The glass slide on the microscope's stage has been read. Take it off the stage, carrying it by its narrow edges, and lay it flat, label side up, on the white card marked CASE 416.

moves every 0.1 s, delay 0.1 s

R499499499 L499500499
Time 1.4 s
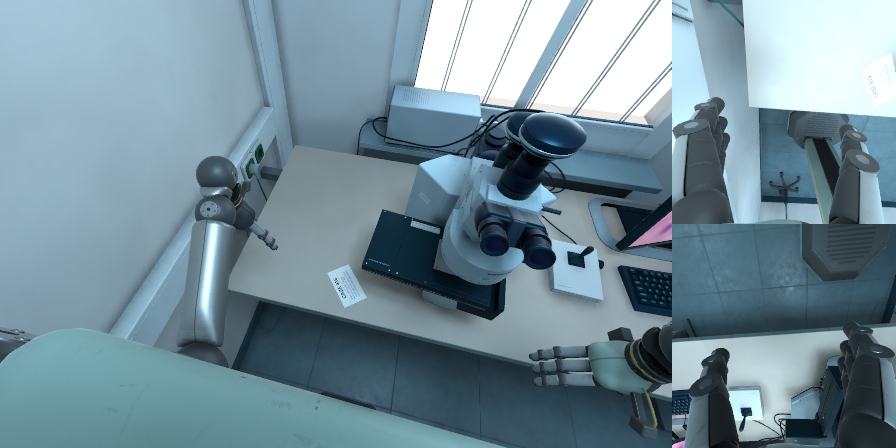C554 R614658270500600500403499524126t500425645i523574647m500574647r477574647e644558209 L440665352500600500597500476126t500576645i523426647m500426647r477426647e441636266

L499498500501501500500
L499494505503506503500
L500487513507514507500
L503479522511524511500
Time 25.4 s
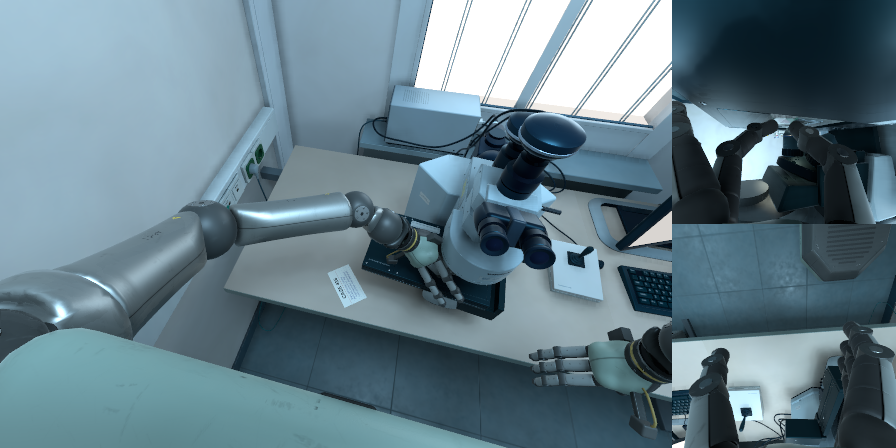C554 R614658270499600500403499524126t500425645i523574647m500574647r477574647e644558209 L570668336577563497507497600012t500515645i523398629m500486647r477397629e444603316

Lt500493500
Lt500493499m500501500
Lt500495499m500501500
Lt500496497i500501501m500506498r500501502
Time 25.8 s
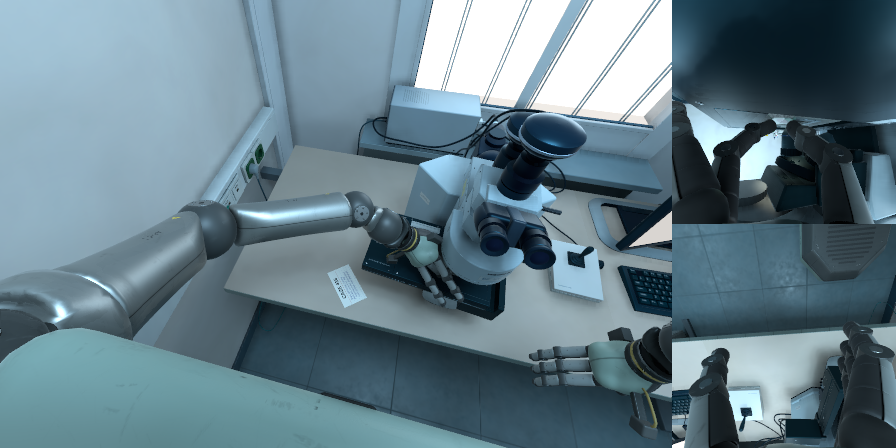C554 R614658270499600500403499524126t500425645i523574647m500574647r477574647e644558209 L570667337577563497506497600010t500511646i523398629m500483647r477397629e444603316

Lt500493496i500506505m500511496r500505504
L497505497r500506505
L497502497i500506505r500508507
L497500497499501501500i500506505r500506505
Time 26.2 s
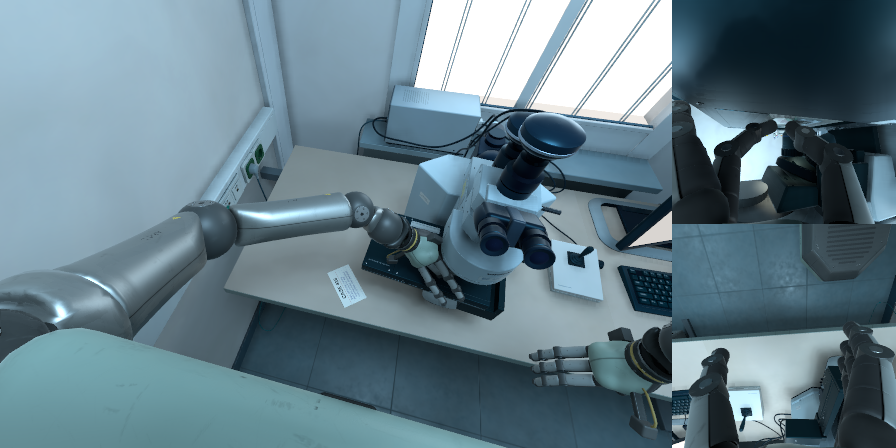C554 R614658270499600500403499524126t500425645i523574647m500574647r477574647e644558209 L570668336577563497507497600008t500511645i523401633m500485646r477403634e444603316

L497500498499507501500i500506505r500504503
L497499498500513500500i500507505r500504503
L498498498500515500500
L498496498500514500500
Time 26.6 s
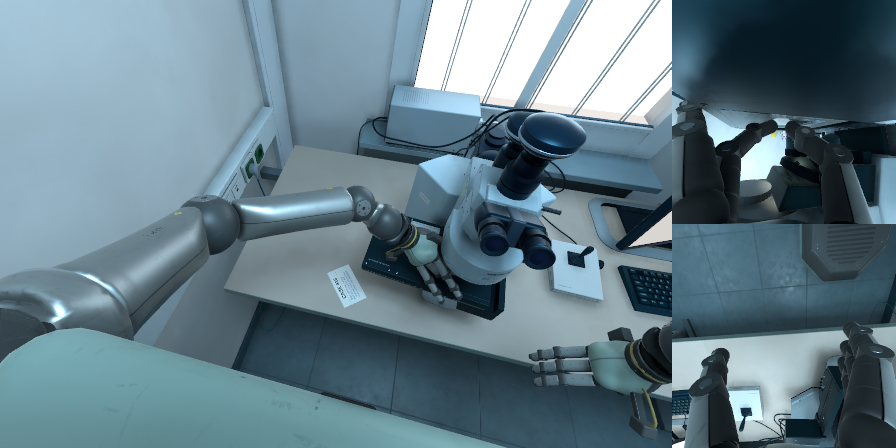C554 R613658270499600500403499524126t500425645i523574647m500574647r477574647e644558209 L569667335576564489517497599008t500511645i523408638m500485646r477409639e445600317

L497493498500509500500t500494497i500503502m500508497
L495491498500504500500t500494498m500507498r500499499
L489491500t500496499i500501500m500504499r500498498
L483492503i500497498r500496497
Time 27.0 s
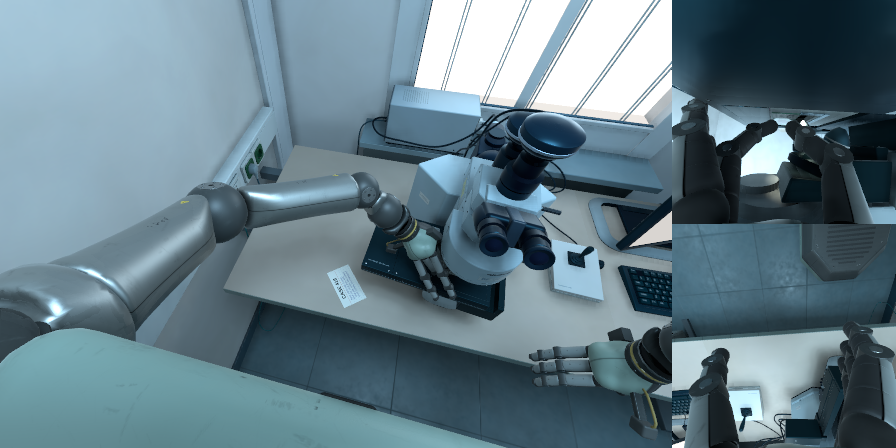C554 R613658270499600500403499524126t500425645i523574647m500574647r477574647e643558209 L568665335574564478530497595008t500511645i523412641m500485646r477411640e448596320

L474492505i500496497r500494495
L469491504i500498498r500493495
L469492503i500498499
L476494501i500500499r500494496
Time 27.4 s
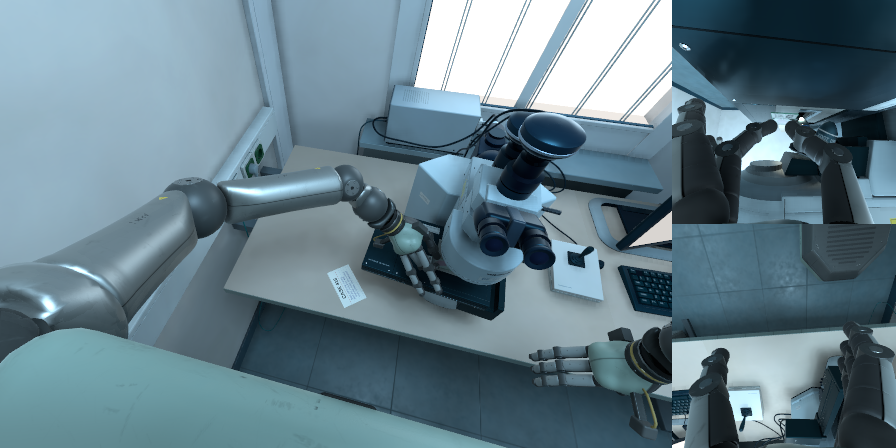C554 R613658270499600500403499524126t500425645i523574647m500574647r477574647e643558209 L558662336574564479530497595008t500510645i523410639m500485647r477410640e438594321

L486497499
L495499499i500499499
Li500499499
hold
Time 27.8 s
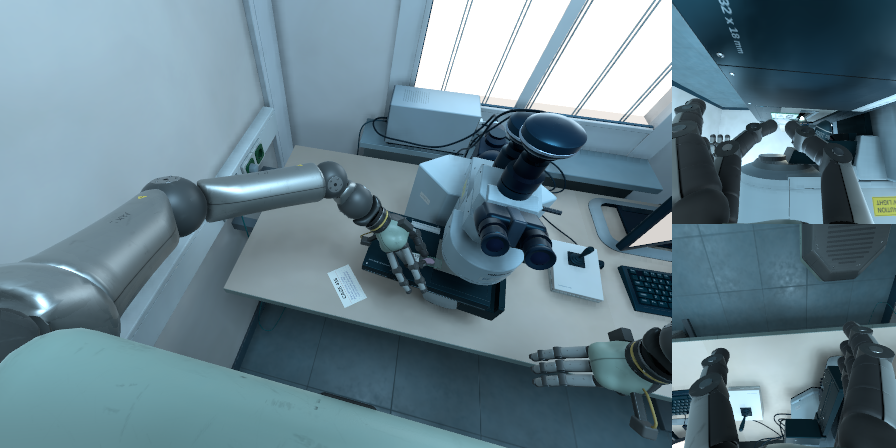C554 R614658270499600500403499524126t500425645i523574647m500574647r477574647e644558209 L552661337574564478530497595008t500510645i523410638m500485647r477405636e433594321

L498499498
L492499493499496500500
L485498487499491500500
L478498481499486500500
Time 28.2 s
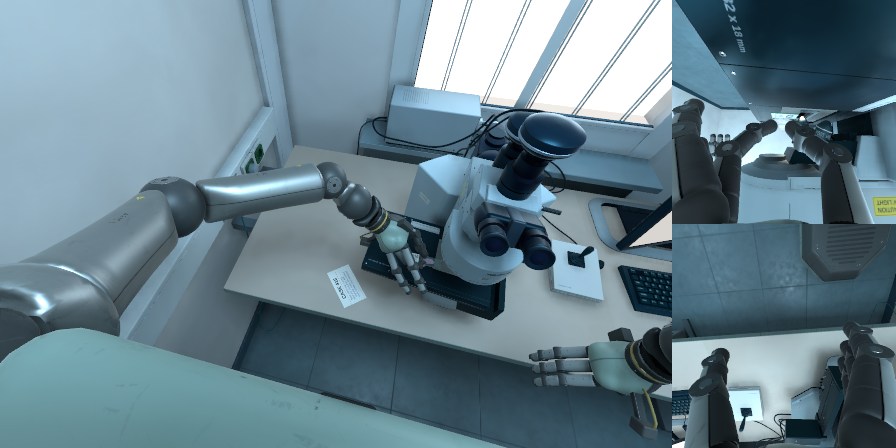C554 R613658270499600500403499524126t500425645i523574647m500574647r477574647e643558209 L551661336574564480528498596008t500510645i523410638m500485647r477405635e430594320

L475497478499483500500
L475498478499482500500e462509480
L476498480499482500500
L477499481499482499500
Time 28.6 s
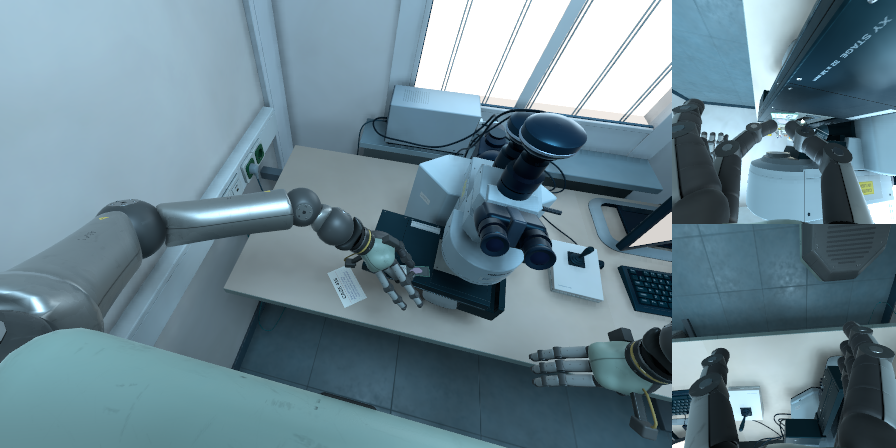C554 R614658270499600500403499524126t500425645i523574647m500574647r477574647e644557209 L543660329576564494508499600008t500510645i523410638m500485647r477405635e414599312

L477499482499482499500
L477500484499482499500
L478501486499482499500
L479505487499482500500
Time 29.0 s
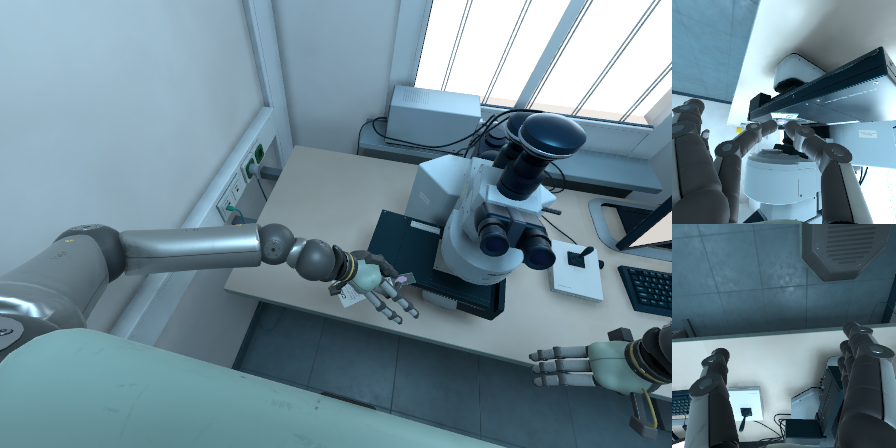C554 R614658270499600500403499524126t500425645i523574647m500574647r477574647e644558209 L532660321575564517477501597008t500510645i523409638m500485647r477405635e401603302

L479509488499482500500
L479514489500482499500m500505498
L479519489500482499500m500504498
L479522489499482499500t500496498i500501501m500505498
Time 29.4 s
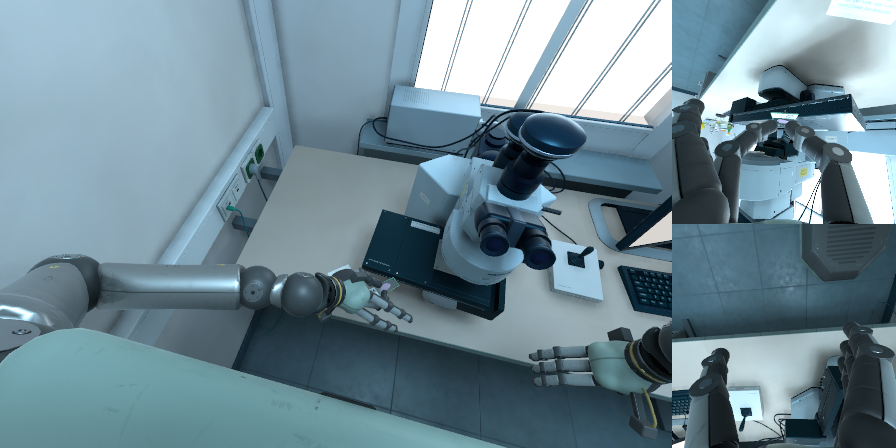C554 R614658270499600500403499524126t500425645i523574647m500574647r477574647e644558209 L523664316568564536451503587008t500510645i523409638m500485647r477405635e395608291

L480524490499481499500i500502502m500506498r500501500
L482526492499481499500t500495497i500504503m500507497r500502501
L483526494500482499500i500506503m500509497r500504503e513522476
L484526495500482499500t500494497i500506503m500510496r500507504e517522477
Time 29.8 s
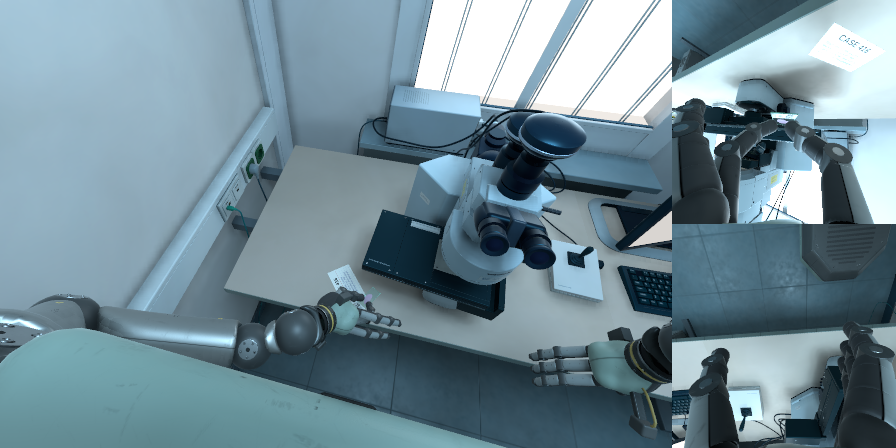C554 R614658270499600500403499524126t500425645i523574647m500574647r477574647e644558210 L514674313556565552429506570008t500510645i523411639m500484647r477406636e395616278

L487525497500481499500i500506503r500507504e521522477
L489523501500481499500i500505503r500506504
L491520505501481499500i500505503r500507504
L493519511501481499500t500495498m500508497r500507504
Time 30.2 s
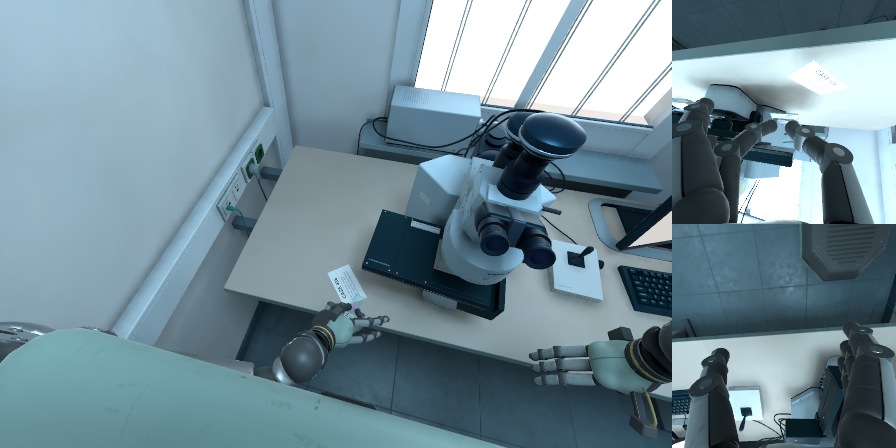C554 R614658271499600500403499524126t500425645i523574647m500574647r477574647e644558210 L508686312541564565413507548008t500510645i523418643m500485646r477413640e403625268

L495518518500482499500t500494498m500509497r500503502
L498519525500482499500r500503501
L500518532500481499500t500495498m500508497r500501500
L502518538500481499500i500498499m500507497r500499499
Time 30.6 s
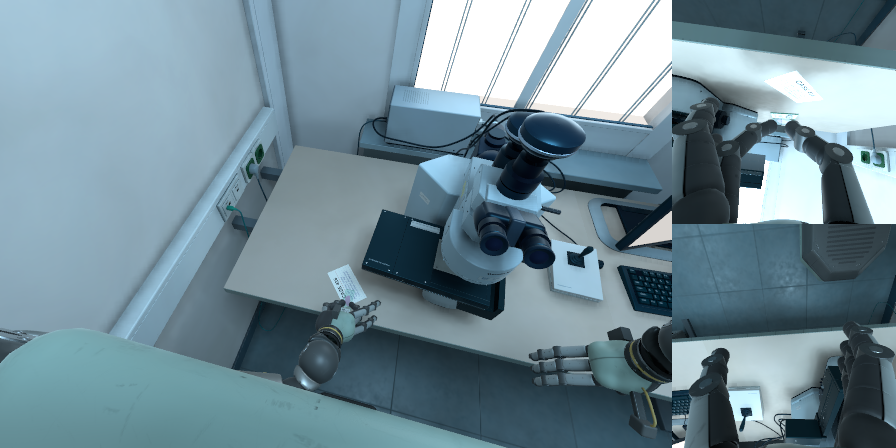C554 R614658271499600500403499524126t500425645i523574647m500574647r477574647e644558210 L505693318525564573404508526008t500510645i523421645m500485647r477418644e415632263

L504517541500482499500i500497498m500508497r500499499
L505514537500485499500t500494498i500498499m500509497
L505510530499489499500i500501500r500502501e530501510
L502505516499494499500r500503501e516500508
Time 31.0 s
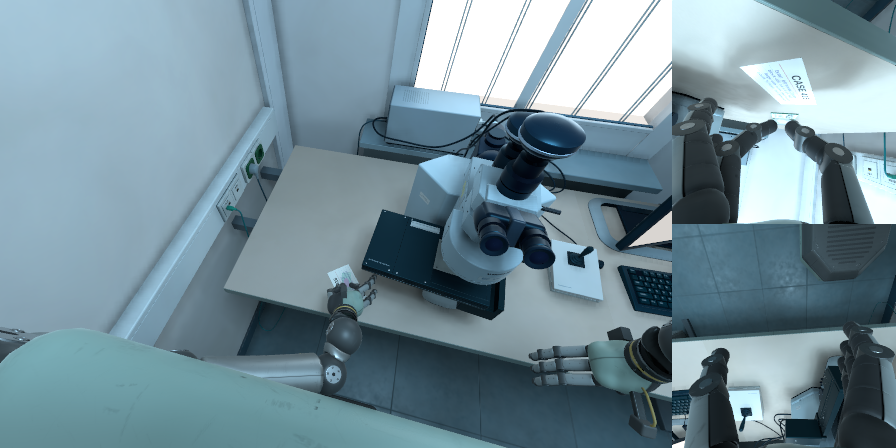C554 R614658270499600500403499524126t500425645i523574647m500574647r477574647e644558210 L506702337503563577401510496008t500510645i523419644m500485646r477419643e433636264

L499501505t500495498m500508497r500502501
Li500499500m500507497r500500501
Lt500497498i500495498m500504498r500495498
L499501499t500497499i500493496r500493496
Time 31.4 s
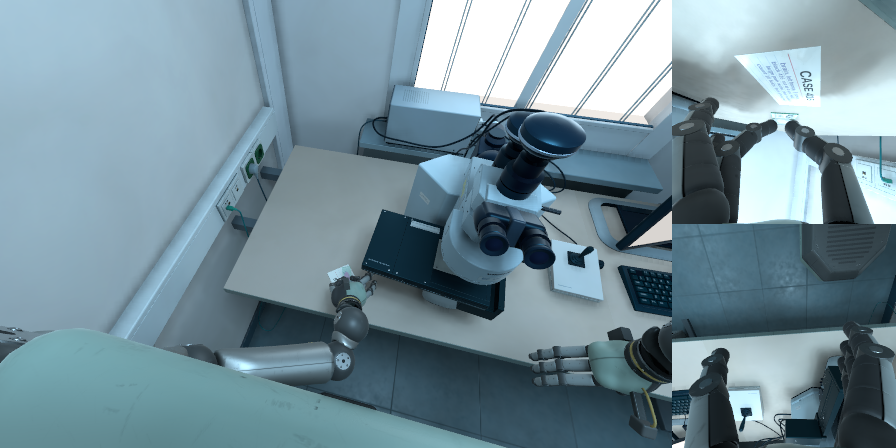C554 R613658270499600500403499524126t500425645i523574647m500574647r477574647e643558209 L507703341500564577401510491008t500510645i523421644m500485647r477421644e436636266

L499509499i500493496r500493496
L499517499i500494496r500494496
L498520499
L499519499i500497498r500497498
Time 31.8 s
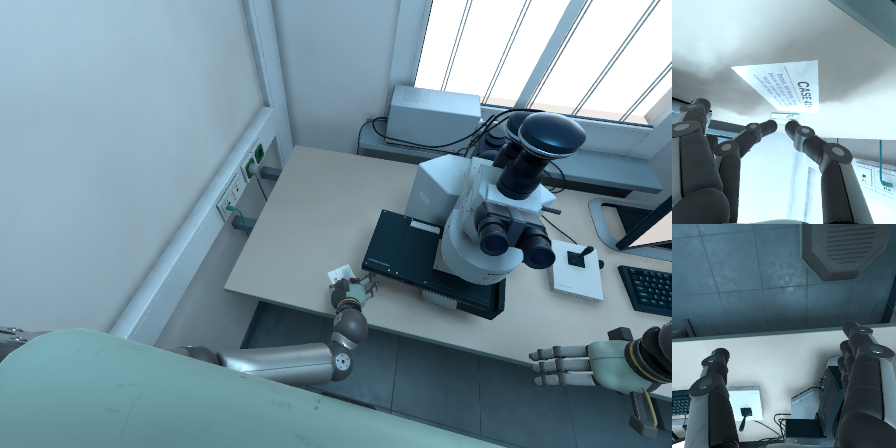C554 R614658270499600500403499524126t500425645i523574647m500574647r477574647e644558210 L507707341500564577401510491008t500510645i523413640m500485646r477413640e438636265

L499514499
L499508500
L499503500
L499503499500500500500i500499500m500505499
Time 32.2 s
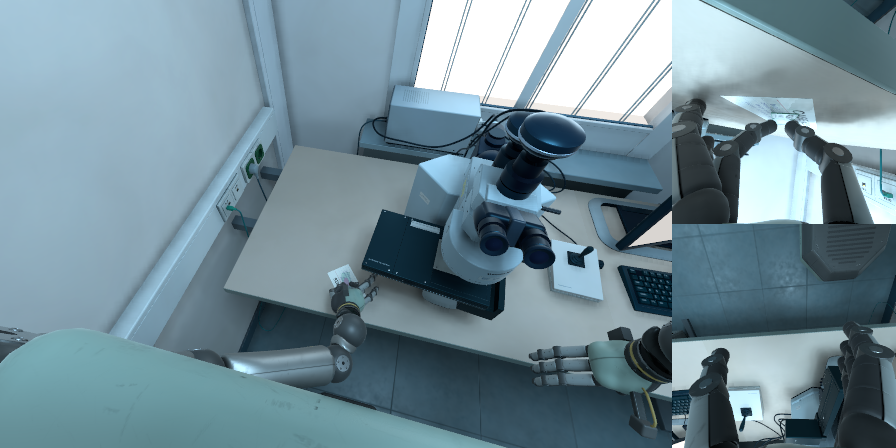C554 R613658271499600500403499524126t500425645i523574647m500574647r477574647e644558210 L507713341500564577401510491008t500510645i523411639m500484646r477410639e440636265

Lt500496498i500500501m500506498
Li500502502m500508497r500502501
Lt500496498i500504502m500508497r500503502
L499500499t500499499i500499499m500506498r500499499
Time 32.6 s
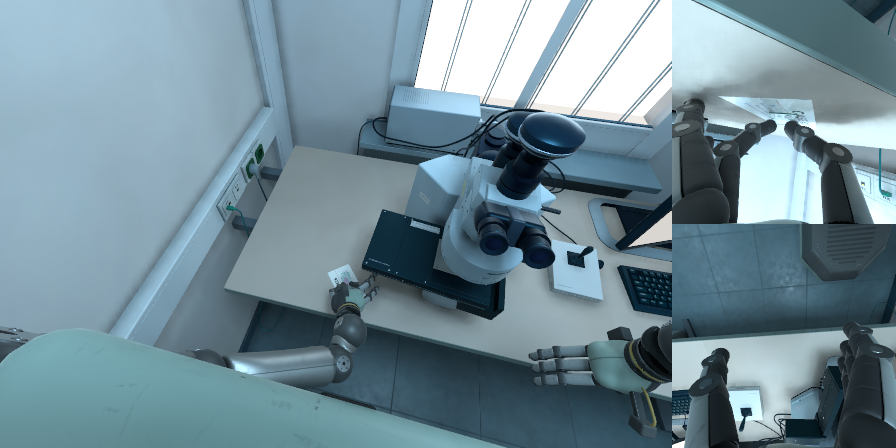C554 R614658271499600500403499524126t500425645i523574647m500574647r477574647e644558210 L507714341499563577401510491008t500510644i523410639m500484647r477410639e441636265

L499499499t500505500i500492494m500502499r500491494
L499498500t500509500i500489492m500499500r500486490
Lt500509501i500489492r500488491
L499494498t500508501i500492494
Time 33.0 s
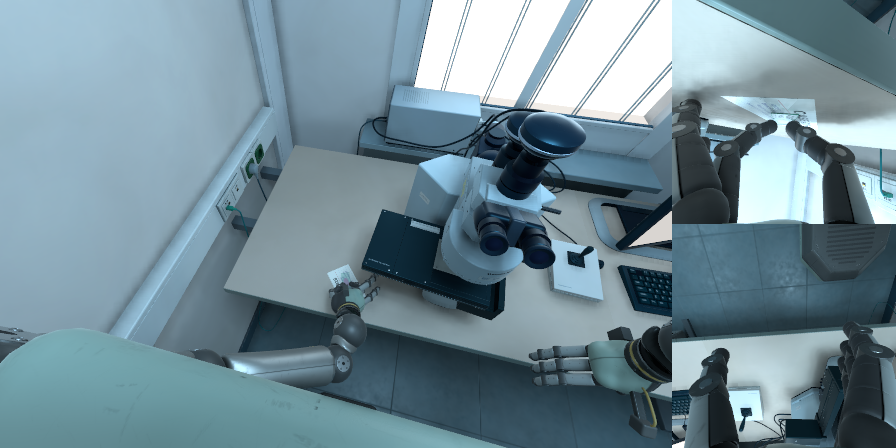C554 R614658271499600500403499524126t500425645i523574647m500574647r477574647e644558210 L507713341500564577401510491009t500511644i523407637m500485646r477407637e440636264

L499489496
L500481490t500505500m500495500
L500476483t500507500m500492500
L501476474t500510500m500489500
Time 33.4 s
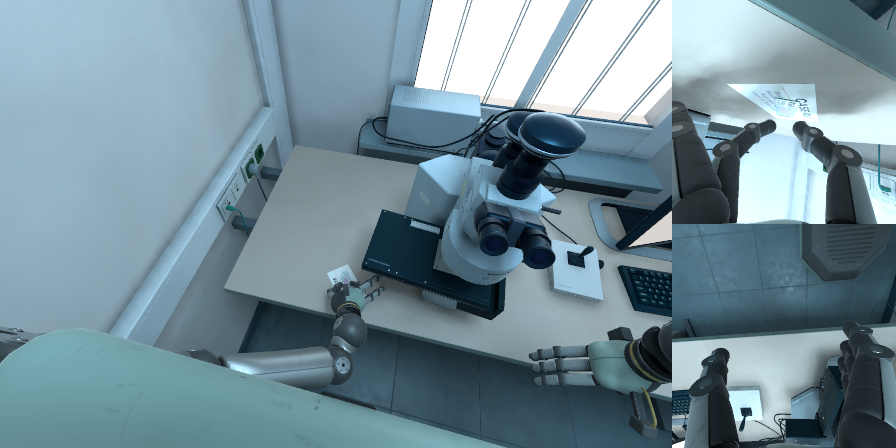C554 R613658270499600500403499524126t500425645i523574647m500574647r477574647e644558209 L507709339500564577401510491020t500520645i523397629m500483646r477398629e438636264

L502480468t500511500m500488500
L502487469t500512500m500488500
L502493475t500513500m500488500
L500497486t500513500m500488500
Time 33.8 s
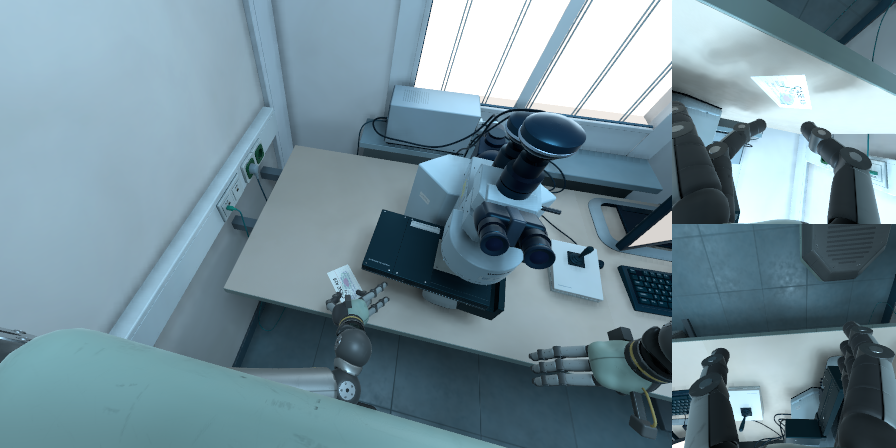C554 R614658270499600500403499524126t500425645i523574647m500574647r477574647e644558210 L508701328500564577401511491040t500529645i523397629m500472646r477398629e437637260

Lt500513500m500488500
Lt500513500m500488500
Lt500513500m500488500
Lt500513500m500488500
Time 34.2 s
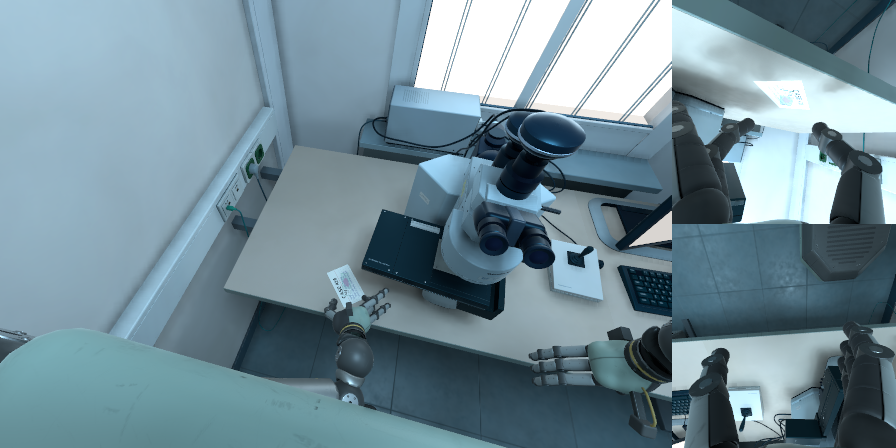C554 R613658271499600500403499524126t500425645i523574647m500574647r477574647e644558210 L508700324500564577401510491071t500544645i523397629m500456647r477398629e437637258

Lt500513500m500488500
Lt500513500m500488500
Lt500513500m500488500
Lt500511500m500488500
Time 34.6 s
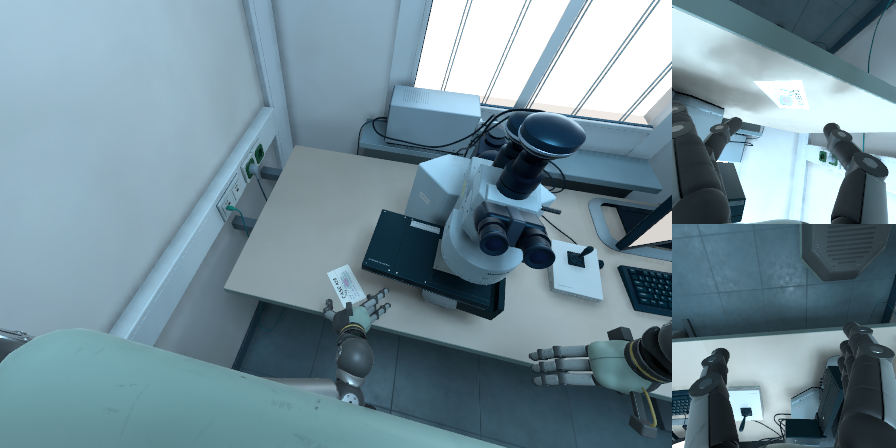C554 R613658271499600500403499524126t500425645i523574647m500574647r477574647e644558210 L508700324499564577401510491099t500559645i523397629m500442647r477398629e437637258

Lt500511500m500488500
Lt500510499
hold
hold
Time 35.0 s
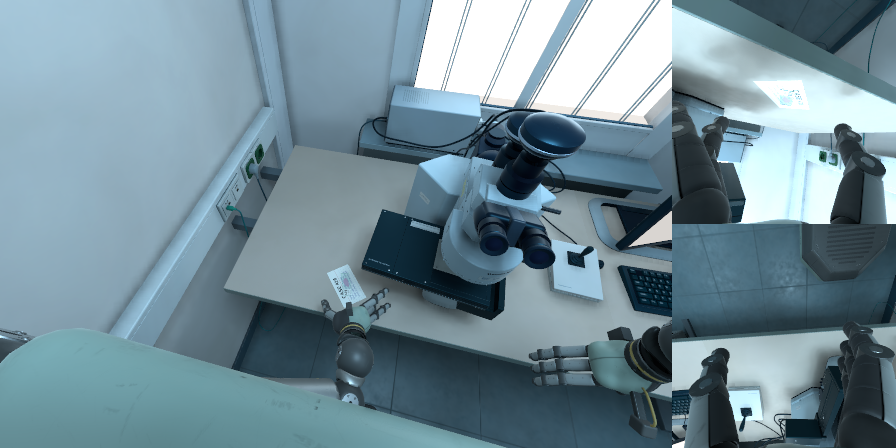C554 R614658271499600500403499524126t500425645i523574647m500574647r477574647e644558210 L508700324499564577401510491124t500570646i523397629m500428647r477398629e437637258

Lt500502500
hold
hold
hold
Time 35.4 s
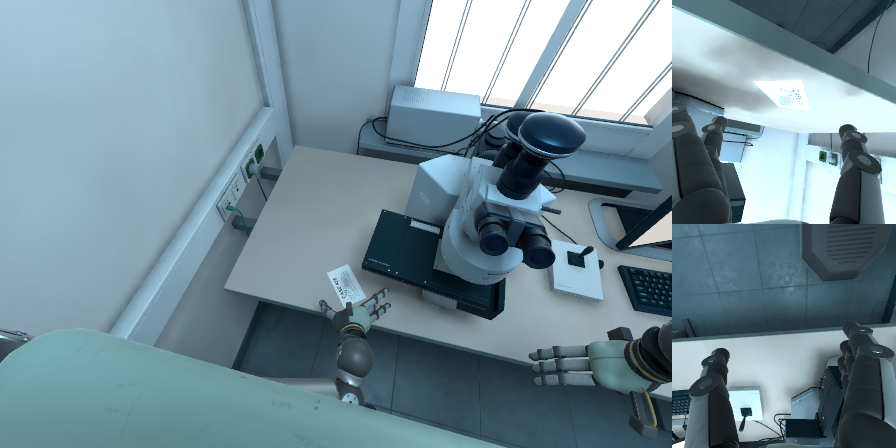C554 R613658271499600500403499524126t500425645i523574647m500574647r477574647e644558210 L508700324499564577401510491126t500576645i523397629m500426647r477398629e437637258

hold
hold
hold
hold
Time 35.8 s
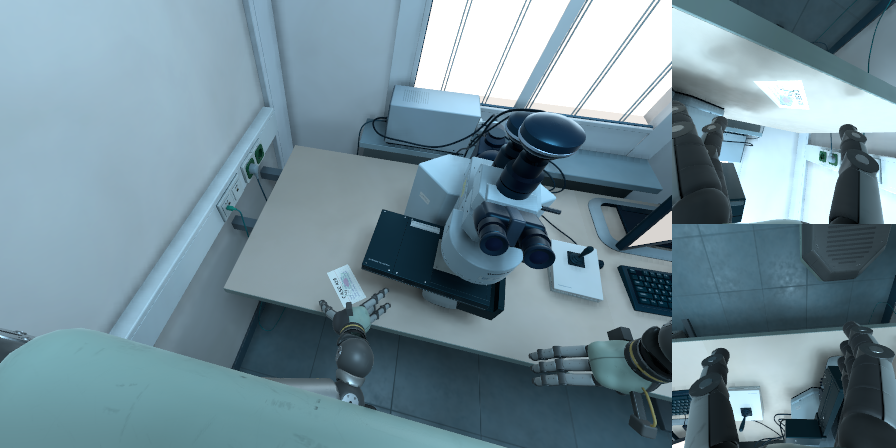C554 R613658271499600500403499524126t500425645i523574647m500574647r477574647e644558210 L508700324499564577401510491126t500576645i523397629m500426647r477398629e437637258

hold
hold
hold
hold
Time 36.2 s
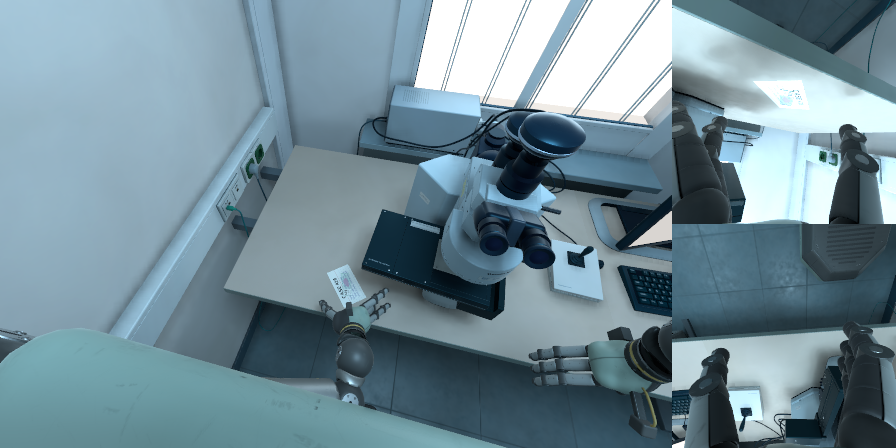C554 R613658271499600500403499524126t500425645i523574647m500574647r477574647e644558210 L508700324499564577401510491126t500576645i523397629m500426647r477398629e437637258

done
